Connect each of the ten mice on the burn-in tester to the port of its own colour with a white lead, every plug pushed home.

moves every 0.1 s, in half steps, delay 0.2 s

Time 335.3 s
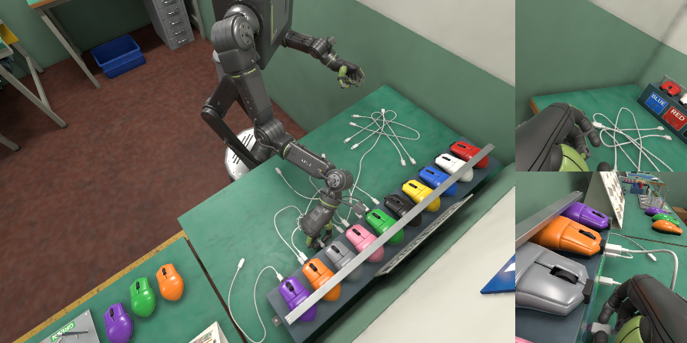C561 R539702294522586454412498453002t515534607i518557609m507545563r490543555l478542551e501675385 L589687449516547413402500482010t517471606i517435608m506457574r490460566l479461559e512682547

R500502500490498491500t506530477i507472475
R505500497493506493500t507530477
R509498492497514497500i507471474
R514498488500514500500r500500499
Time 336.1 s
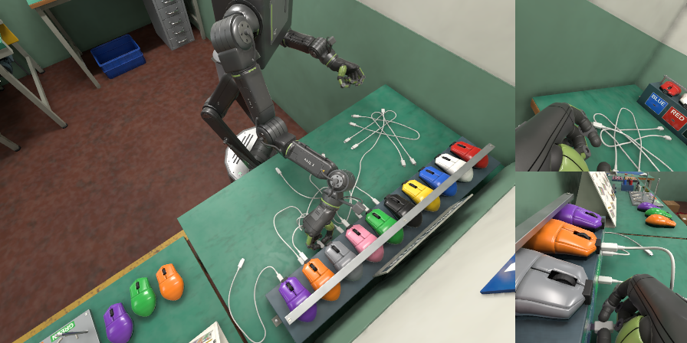C561 R540702293521583448408499461000t513538604i518560610m507545563r490543556l478542551e504674385 L589687450516547413402500482010t517471606i517435608m506457574r490460566l479461559e512682547

R504500493
hold
R504500493
hold
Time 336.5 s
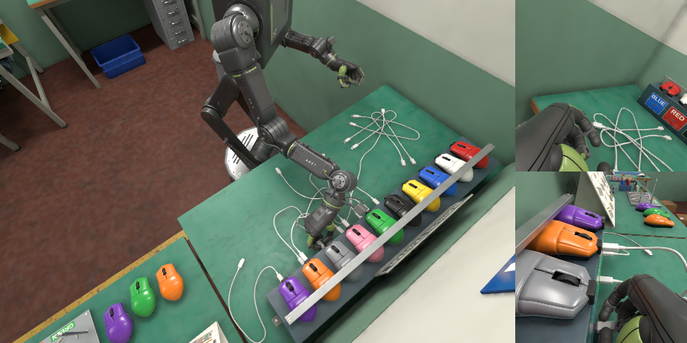C561 R541702292521583448408499461000t512539603i518561610m507545563r490543556l478542551e504673385 L589687450516547413402500482010t517471606i517435608m506457574r490460566l479461559e512682547

hold
R500498497
R499498501i507469473
R499498501t507517490i505475481m500499502r500499502l500499501
R499498501t505502499i501491492m500499506r500499504l501499502
